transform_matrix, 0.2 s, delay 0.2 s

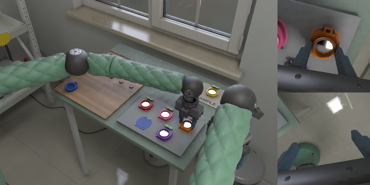R 774 -525 269, 0 0 -100, 0 -100 0, 110. L 913 -236 42, 0 0 -100, 30 -95 0, 49. Camera 274 -820 995, 41 62 -67, 82 -57 -2
right matrix: 1.000 -0.001 -0.002 0.774 -0.001 -1.000 0.001 -0.525 -0.002 -0.001 -1.000 0.269; gripper: 0.110
left matrix: 0.954 0.301 0.000 0.913 0.301 -0.954 0.001 -0.236 0.000 -0.001 -1.000 0.042; gripper: 0.049

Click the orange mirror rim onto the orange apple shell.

right matrix: 1.000 -0.002 -0.003 0.774 -0.002 -1.000 0.000 -0.525 -0.003 0.000 -1.000 0.269
left gripper: 0.064
